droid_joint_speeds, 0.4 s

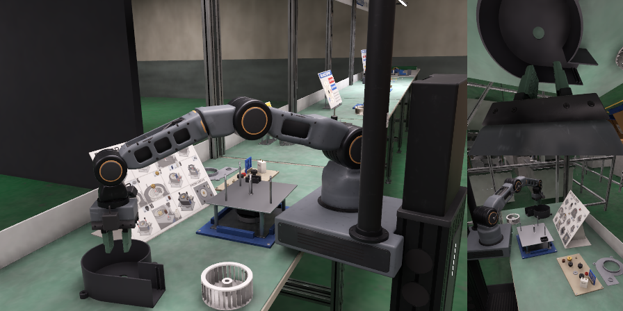R joints -57 64 45 0 70 108, 401 528 110, 0 1 -100, -78 -62 0, 30. Torso joints 529. Base. Camera -334 1054 550, 58 -77 -26, -81 -59 -3

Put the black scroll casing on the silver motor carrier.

[0.05, -0.51, 0.98, -0.02, -0.45, -0.04, 0.68, 0.000, 0.000, 0.000, 0.000]
